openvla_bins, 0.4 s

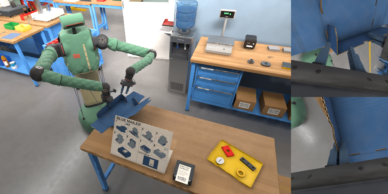R -334 79 1710, 3 76 65, 79 39 -48, 3. L -201 -43 1758, -32 89 33, -78 -4 -63, 43. Base. Camera 1212, -4 -76 -65

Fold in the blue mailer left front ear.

128 129 128 128 128 128 1 144 129 110 138 237 162 182 128 128 128
